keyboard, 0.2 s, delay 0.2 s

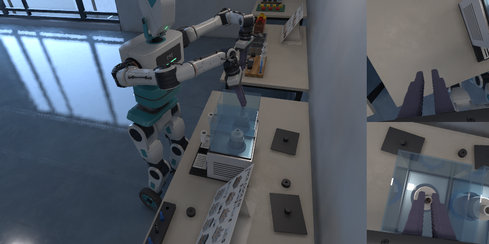R 244 741 1029, 33 94 -10, -28 0 -96, 13. L 287 709 1327, -1 100 0, -56 0 -83, 16. Base. Camera 1809, -4 63 77, 100 6 0

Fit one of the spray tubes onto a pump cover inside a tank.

R> x13
